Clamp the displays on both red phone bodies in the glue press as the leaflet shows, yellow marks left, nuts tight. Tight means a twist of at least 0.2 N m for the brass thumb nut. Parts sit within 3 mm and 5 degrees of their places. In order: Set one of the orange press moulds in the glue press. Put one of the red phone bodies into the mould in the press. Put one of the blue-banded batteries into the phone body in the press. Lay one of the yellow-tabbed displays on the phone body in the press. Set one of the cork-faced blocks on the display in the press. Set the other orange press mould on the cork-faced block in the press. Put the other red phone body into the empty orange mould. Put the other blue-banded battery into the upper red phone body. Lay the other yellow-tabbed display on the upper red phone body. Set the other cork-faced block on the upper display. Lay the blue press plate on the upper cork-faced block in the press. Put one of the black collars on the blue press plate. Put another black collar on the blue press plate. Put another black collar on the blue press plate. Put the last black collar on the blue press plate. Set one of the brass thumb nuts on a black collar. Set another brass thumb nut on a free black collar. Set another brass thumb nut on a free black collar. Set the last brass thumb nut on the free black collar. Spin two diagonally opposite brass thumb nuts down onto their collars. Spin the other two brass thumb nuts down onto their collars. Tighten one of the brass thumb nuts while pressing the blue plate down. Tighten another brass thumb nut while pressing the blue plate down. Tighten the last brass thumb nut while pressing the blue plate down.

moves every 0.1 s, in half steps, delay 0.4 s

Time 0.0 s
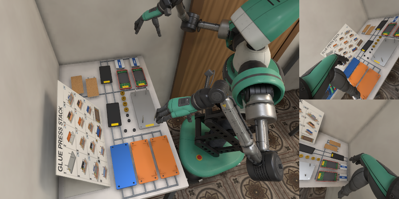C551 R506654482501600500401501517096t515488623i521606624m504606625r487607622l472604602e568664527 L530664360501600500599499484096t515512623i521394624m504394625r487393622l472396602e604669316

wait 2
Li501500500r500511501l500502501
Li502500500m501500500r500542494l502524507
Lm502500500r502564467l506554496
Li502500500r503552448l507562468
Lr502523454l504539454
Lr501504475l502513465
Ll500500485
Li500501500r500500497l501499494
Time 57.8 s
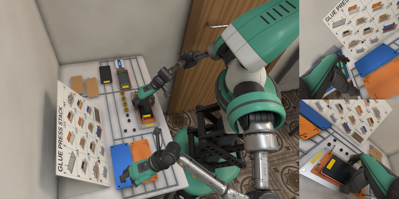C551 R504728423503600500402503479077t515501625i524593625m507593625r490541561l478540555e571708496 L497707320501600500597499523093t516507624i523399625m506399625r490460566l478461560e594674285

R500490500t500502500i500499500m500498500r500499502l501499501
R500474500t500507500i500496500m499496500r500499500l501499500
R500452500t500502500i500499500m500499500r500499501l500499501
R500432500t500499500
R500430500r500500501l500500501e469474494
R500444500m500501500
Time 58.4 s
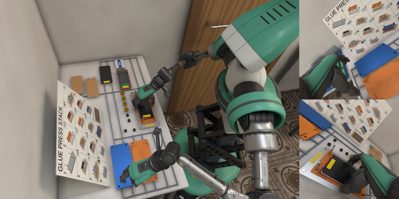C551 R504727423503600500402503479077t515501624i524592625m507593625r490541565l479540559e570707496 L497707320501600500597499523093t516507624i523399625m506399625r490460566l478461560e594674285

R500466500
hold
R500496500
hold
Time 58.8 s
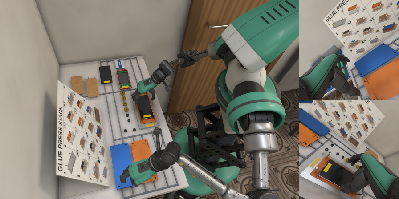C551 R504716423503600500402503479073t515503625i524591625m507591625r490540566l479539559e565704494 L497707320501600500597499523093t516507624i523399625m506399625r490460566l478461560e594674285

hold
B500498504
B502492517
B504483535
B506475551
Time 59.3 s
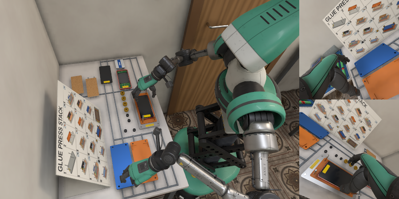C551 R504710423503600500402503479075t515502625i524591625m507592625r490540566l479539560e563702494 L497707320501600500597499523093t516507624i523399625m506399625r490460566l478461560e594674285

B507471561
B508469565
B508470563
B507473555
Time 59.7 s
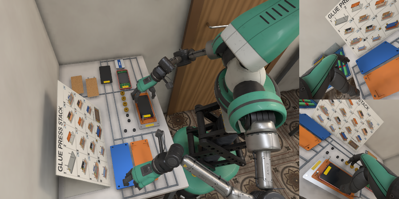C551 R503710420503600500403503474075t515502625i524591625m507592625r490540566l479539560e559702494 L501707317501600501596499528093t516507624i523399625m506399625r490460566l478461560e600674287

B505480542
B502489525
hold
hold
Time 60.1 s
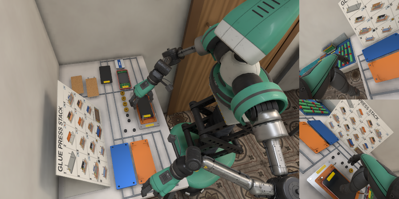C551 R501710412503600500409503459075t515502625i524591625m507592625r490540566l479539560e542702494 L515707311501600500590499543093t516507624i523399625m506399625r490460566l478461560e620674298

hold
hold
hold
hold
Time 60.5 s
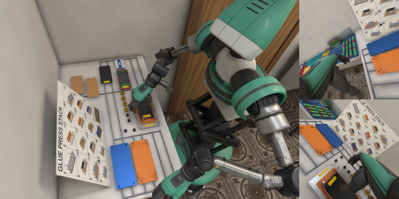C551 R500710407503600501414503449075t515502625i524591625m507592625r490540566l479539560e534702492 L525707307501600500585499552093t516507624i523399625m506399625r490460566l478461560e629674304

hold
hold
R484500511500502500500
R464500526500504500500
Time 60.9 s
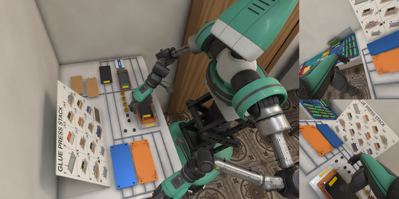C551 R500710407503600501414503450075t515502625i524591625m507592625r490540566l479539560e534702492 L525707307501600500585499552093t516507624i523399625m506399625r490460566l478461560e629674304

R440500543500506500500
R424500556500508500500
R414500565500510502500
R410502566500510502500
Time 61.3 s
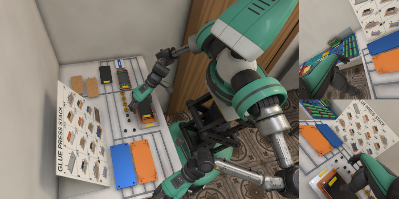C551 R499710407503600501413503450075t515502625i524591625m507592625r490540566l479539560e534702493 L525707307501600500585499552093t516507624i523399625m506399625r490460566l478461560e629674304

R410506566500510502500
R410512566500510502500
R410518564500510502500
R412522564500510502500
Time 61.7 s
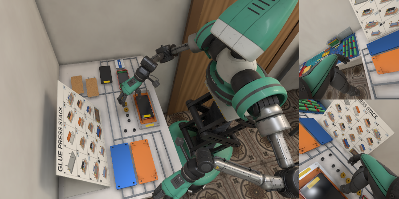C551 R484711418503600500411503455075t515502625i524591625m507592625r490540566l479539560e534700499 L525707307501600500585499552093t516507624i523399625m506399625r490460566l478461560e629674304

R412524564500510502500
R412524564500510502500
R412524564500510502500
R412524562500510502500
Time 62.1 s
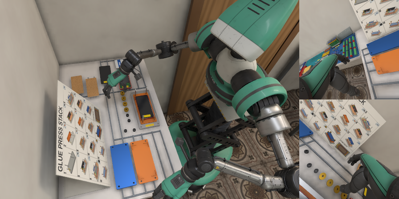C551 R465713432502600500408502461075t515502625i524591625m507592625r490540566l479539560e534697504 L525707307501600500585499552093t516507624i523399625m506399625r490460566l478461560e629674304

R415526561502510502500
R420526555501508504500
R441526539499506504500
R465524522500504502500
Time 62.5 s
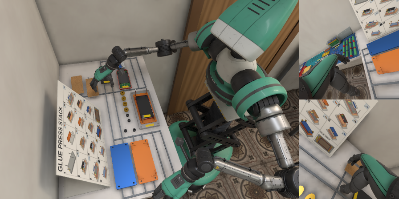C551 R446718446502600499405502468075t515502625i524591625m507592625r490540566l479539560e532694504 L525707307501600500585499552093t516507624i523399625m506399625r490460566l478461560e629674304

R486514509
hold
hold
hold
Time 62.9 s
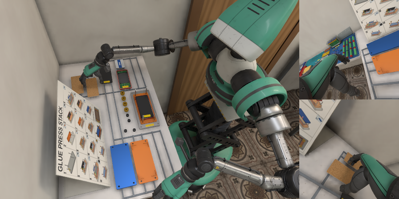C551 R430724458501600499404501474075t515502625i524591625m507592625r490540566l479539560e528690500 L525707307501600500585499552093t516507624i523399625m506399625r490460566l478461560e629674304

R500514500496500499500
R498526502492498498500t500501500m500499500
R500528502492496498500
R500524500
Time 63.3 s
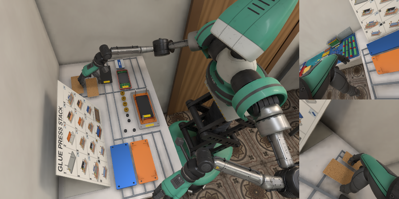C551 R428726459501600499403501475075t515502625i524591625m507592625r490540566l479539560e528690499 L525707307501600500585499552093t516507624i523399625m506399625r490460566l478461560e629674304

R500522500
R500516500498500500500
R502512500
R500506500m500502500
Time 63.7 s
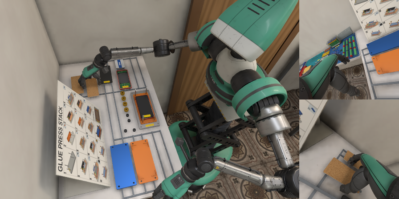C551 R428730459502600495404500473074t515502625i524591625m507591625r490540566l479539560e528691499 L525707307501600500585499552093t516507624i523399625m506399625r490460566l478461560e629674304

hold
Rm500502501
Rt500502500i500498500m500498501
Rt500504500i500495500m500495501
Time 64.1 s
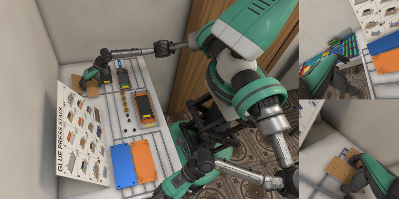C551 R428734459502600494404500473073t515502625i524591625m506590625r490540566l479539560e529692499 L525707307501600500585499552093t516507624i523399625m506399625r490460566l478461560e629674304

R498502500t500504500m500495500
Rt500504500i500495500m500495500
Rt499504500i500495500m500495500
R500502502t499504500
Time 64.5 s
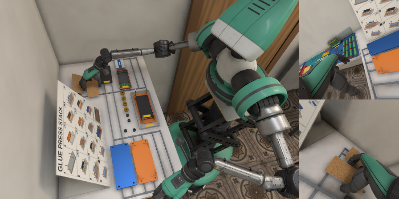C551 R428734459502600494404500473073t515503625i524591625m506590625r490540566l479539560e529692499 L525707307501600500585499552093t516507624i523399625m506399625r490460566l478461560e629674304

Rt499500500i500499500m500499500
Rt500506500i500498500m500498500r500500499l500500499
Rt501512500i499495500m499496500r500500497l501500497
Rt501516499i499493500m499494499
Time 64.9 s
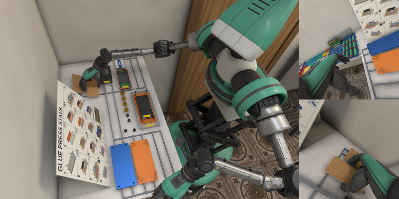C551 R428734459501600494404500473063t515507625i524585625m506585625r490540566l479539560e529692498 L525707307501600500585499552093t516507624i523399625m506399625r490460566l478461560e629674304

Rt501514499r500500497
Rt501515499i500491500m500492499r500500497l501500497
R500490500t501514499
R502472500r500500497
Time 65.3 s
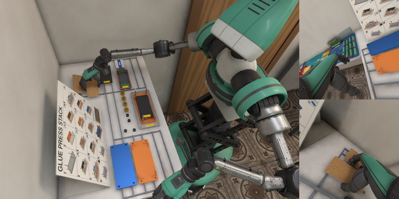C551 R427734459501600494404500473061t515508625i524584625m507584625r490540565l479539559e529692498 L525707307501600500585499552093t516507624i523399625m506399625r490460566l478461560e629674304

R516452491i499492499r500500497l500500498e502492521
R540442481502500500500
R565446470
R585456462502502500500t501515499r500501498l500501498
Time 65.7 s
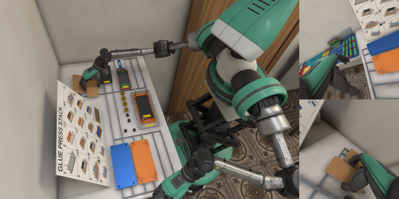C551 R428733459502600494404500473059t515509625i524583626m506583625r490540561l479539555e529692498 L525707307501600500585499552093t516507624i523399625m506399625r490460566l478461560e629674304

R594466457
R596468456
R596468456502502498500r499501499l500501499
R599466454
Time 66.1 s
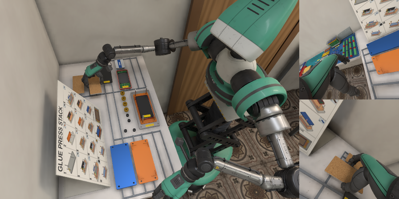C551 R435723456501600495404500473059t515509625i524583625m506583625r491540559l479539553e531692504 L525707307501600500585499552093t516507624i523399625m506399625r490460566l478461560e629674304

R599470454
R599474454502502498500r500502499l500501500
R599482454
R601490453502502500500
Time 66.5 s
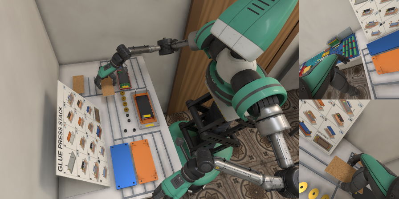C551 R455716446500600496403499474059t515509625i524583625m506583625r490541557l479540551e536696510 L525707307501600500585499552093t516507624i523399625m506399625r490460566l478461560e629674304

R601496453e505514485
R601498453e502514478
R594504455502502498500e502516472
R585512460
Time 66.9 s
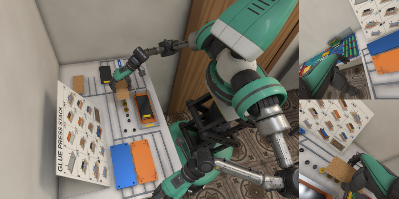C551 R475711437500600498403500476059t515509625i524583625m506583625r490543556l478541551e538699510 L525707307501600500585499552093t516507624i523399625m506399625r490460566l478461560e629674304

R561528471
R531548486
R511556496
R502550500
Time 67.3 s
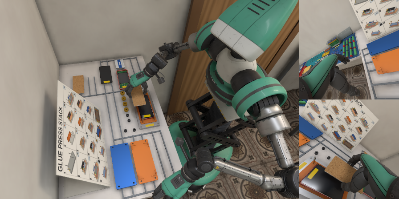C551 R496711427500600499403499477059t515509625i524583625m506583625r490543556l478542551e540703506 L525707307501600500585499552093t516507624i523399625m506399625r490460566l478461560e629674304

R500530500
R500512500
hold
hold
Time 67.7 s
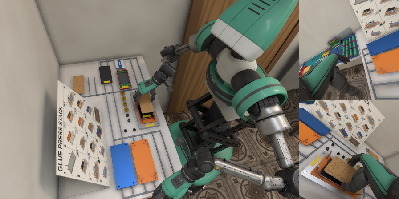C551 R505718423500600500403500477059t515509625i524583625m506583625r490543556l478542551e543707505 L525707307501600500585499552093t516507624i523399625m506399625r490460566l478461560e629674304

R500500500
R500508500502500498500
R500516500505502497500
R498516500
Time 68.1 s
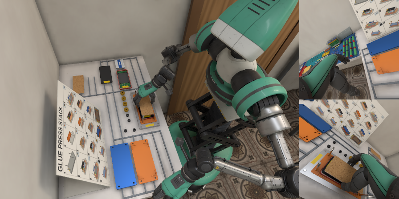C551 R505724423500600500403500477059t515509625i524583625m506583625r490543556l478542551e545708507 L525707307501600500585499552093t516507624i523399625m506399625r490460566l478461560e629674304

R500512500
R500506500
hold
hold
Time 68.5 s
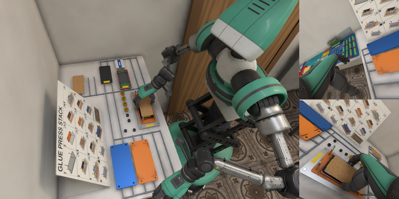C551 R505726423502600502402502478059t515509625i524583625m506583625r490543556l478542551e545708506 L525707307501600500585499552093t516507624i523399625m506399625r490460566l478461560e629674304

Rt501511500i500494500m500495500
R502502500t500504500i500498500m500498500
Rt500499500i500501500m500501500
Rt500499500i500502500m500502500
Rt500499500i500502500m500502500
Rt500498500i500503500m500503500
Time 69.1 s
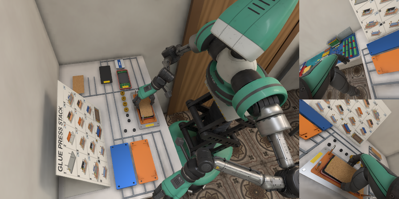C551 R504727423501600502402501478060t516508625i524583625m506583625r490543556l478542551e545708506 L525707307501600500585499552093t516507624i523399625m506399625r490460566l478461560e629674304

Rt500496500i500505500m500507501r500499501l500499501
Rt500498500m500508501r500499502
Rm500508501r500498506l501498505
Rm500503500r500499504l501499504
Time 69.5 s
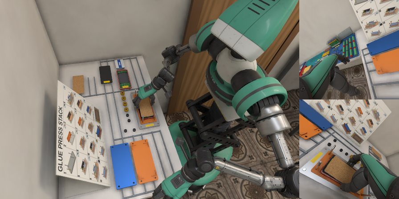C551 R504727423501600502402501478063t515506625i524585625m507584624r490543556l478542551e545708506 L525707307501600500585499552093t516507624i523399625m506399625r490460566l478461560e629674304

R500498500m500499500l501498504 Le500508502
Rr500498503l500500504 Le492532509
Rr500498503l500500504 Le489556516
Rr500499503 Le484566521
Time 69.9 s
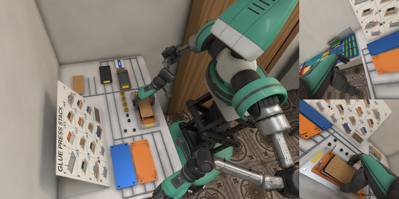C551 R504727423501600502402502478072t515504625i524590625m507592625r490541560l478540554e545708506 L525707307501600500585499552093t516507624i523399625m506399625r490460566l478461560e629674304

Rr500500502 Le478570526
L500498500e476568530
Rr500501501 Le476556530
Rr500501501
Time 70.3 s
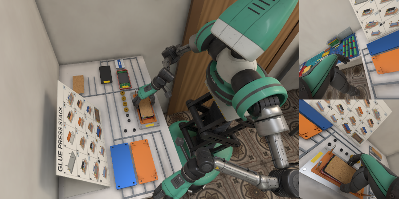C551 R505727423501600502402502478071t515504625i524590625m507590625r490539564l478539559e545708506 L525707307501600501585499552093t516507624i523399625m506399625r490460566l478461560e627680306

L500500500
hold
hold
R500482500 L493504515500504500500
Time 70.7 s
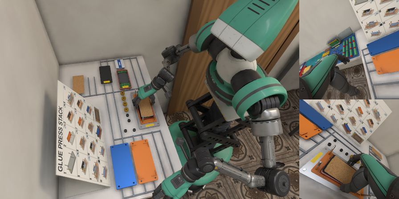C551 R504727423501600502402502478071t515504625i524590625m507590625r490540565l478539560e545708506 L525707307501600501585499552093t516507624i523399625m506399625r490460566l478461560e623694312

R500462502 L486510532500506500500t499504500i500497500m500497500
R497436504 L477518555500512502500
R492420509500502500500 L470524571500516502500i500497500m500497500
R473434533500512500500e472476498 L463528582500518502500t500501500
R451460560500522498500e485476524 L460530588500520502500
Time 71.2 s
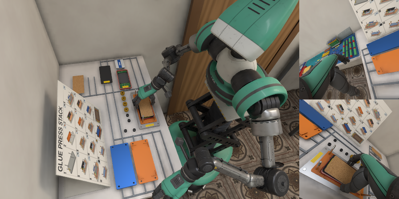C551 R505727423502600502402502478071t515504625i524590625m507590625r490540566l478539560e545708506 L525707307501600501586499552093t516507624i523399625m506399625r490460566l478461560e622695312

R438482575500528498500 L460532590500520502500
R435490581500530500500 L460528588500520502500
R435496581500530502500 L465532585500518500500
R435496581500530502500 L467530575500514502500
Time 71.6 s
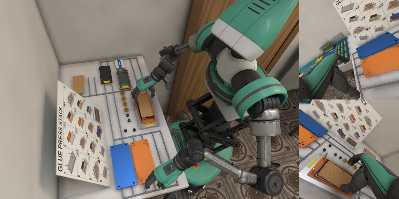C551 R503713424501600501402502479071t515504625i524590625m507590625r490540566l478539560e540704503 L520711319500600500590500544096t515511623i524396625m506396625r490460566l478461560e617697313

R435496581500530502500 L477528553500510502500
R435496581500530500500 L488524528502508500500
R435494579500530500500 L496514511
R435494579502530502500
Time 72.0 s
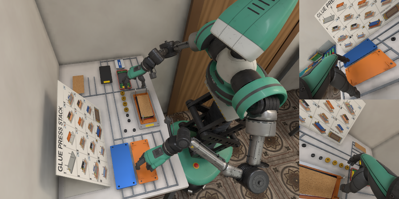C551 R489709443502600501400502502071t515504625i524590625m507590625r490540566l478539560e541701511 L510719340500600499596500528096t515511623i523397625m507395625r490460566l478461560e607703318

R438496577502530502500e495480517 L500500500500500502500
R443496572500526502500
R457496555500520502500
R471496535500514502500
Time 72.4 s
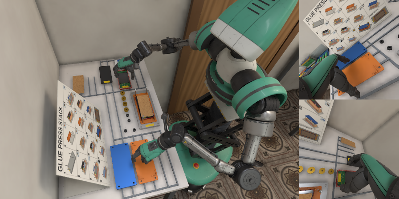C551 R476709458503600500402503522071t515504625i524590625m507590625r490540566l478539560e542698516 L507724348500600500597500523096t515511623i523397625m507395625r490460566l478461560e604706321

R486498518
R497498505502502500500
hold
hold
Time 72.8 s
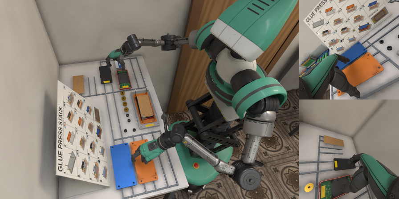C551 R463708475501600499409502542071t515504625i524590625m507590625r490540566l478539560e540695519 L507724348499600500597501523096t515511623i523397625m507395625r490460566l478461560e604706321

L498514498502500492500
L496526497503500486500
L496528499502500490500
L498524500501500496500
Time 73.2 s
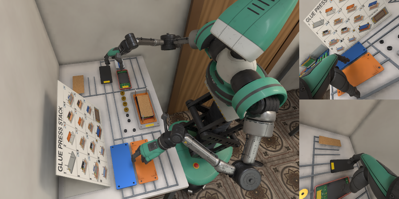C551 R461707477501600500411501545071t515504625i524590625m507590625r490540566l478539560e540694519 L507724348499600500597501523096t515511623i523397625m507395625r490460566l478461560e604706321

L500516500
L500510500
L502504500
L504502501
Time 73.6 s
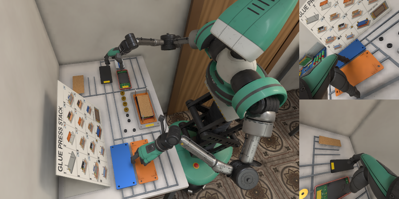C551 R461707477501600500411501545071t515504625i524590625m507590625r490540566l478539560e540694519 L506727348505600501597495523096t515511623i523397625m507395625r490460566l478461560e602706322

L508500502
L512500502
L514500503i500498499
L512500502
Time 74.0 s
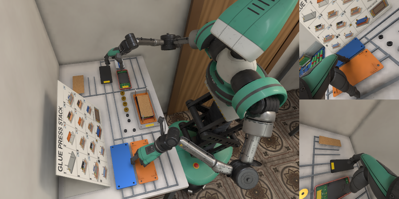C551 R461707477501600500411501545071t515504625i524590625m507590625r490540566l478539560e540694519 L506731348505600501597494523096t515511623i523397625m506395625r490460566l478461560e603707322

Li501497499
L500496500
L496488499
L494480499
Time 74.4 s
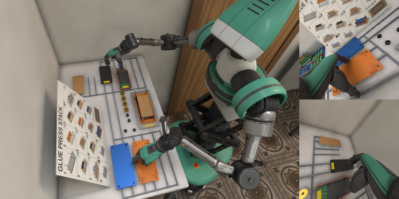C551 R461707477501600500411501545071t515504625i524590625m507590625r490540566l478539560e540694519 L508731348505600501597495523096t515511623i523397625m506395625r490460566l478461560e605707322

L496484499i499500500
hold
hold
hold
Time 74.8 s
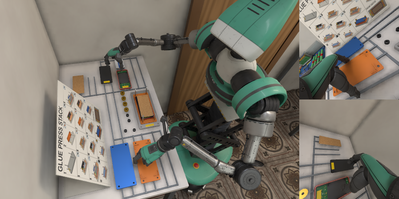C551 R461707477501600500411501545071t515504625i524590625m507590625r490540566l478539560e540694519 L509730348505600501597494523096t515511623i524395625m506395625r490460566l478461560e605707322

L496508499499502506500
L493514496498504512500
L495518497
L498516498499502504500
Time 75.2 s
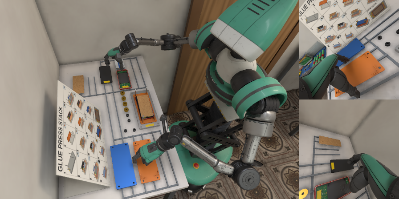C551 R461707477501600500411501545071t515504625i524590625m507590625r490540566l478539560e540694519 L508728348505600501597494523096t515511623i523395625m506395625r490460566l478461560e604706322

L500516500
R500500500 L500516500
hold
hold
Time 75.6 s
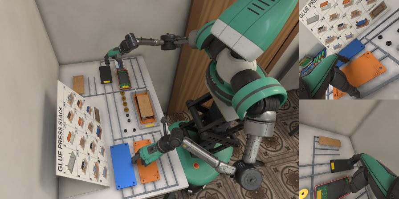C551 R461707477501600500411501545071t515504625i524590625m507590625r490540566l478539560e540694519 L507731348500600500598500521096t515511623i523395625m506395625r490460566l478461560e606707322

Lt500494501i500503501m500503500
L500502500t500492501i500508501m500508500
Li500511501m500505500
Lt500491501i501503500m500505500
Lt501491501i501503499m500504500
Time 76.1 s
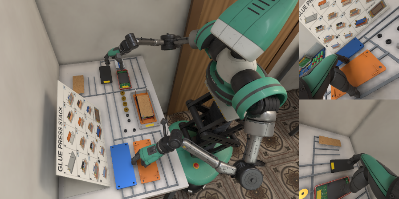C551 R461707477501600500411501545071t515504625i524590625m507590625r490540566l478539560e540694519 L507733348500600500598500521096t515511623i523395625m506396625r490460566l478461560e607707322

Lt501493502i500499500m500502500
L500500500t501489502i500504501m500505500r500500498l501499498
Lt500481502i499508501m500509500r500500497
Lt500478501i499511501m500511500l501499497
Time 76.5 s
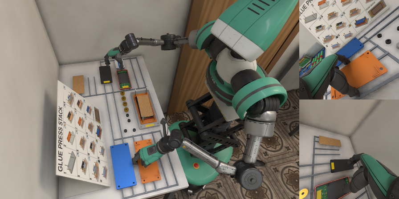C551 R461707477501600500411501545071t515504625i524590625m507590625r490540566l478539560e540694519 L507733348501600500598499521090t514508623i523405626m506402625r490460566l478461560e607707322

Lr500500497
L500496500m500511500r500500497l501500498
L500482502i500511501l500500498
L499462506r500500497l500500498
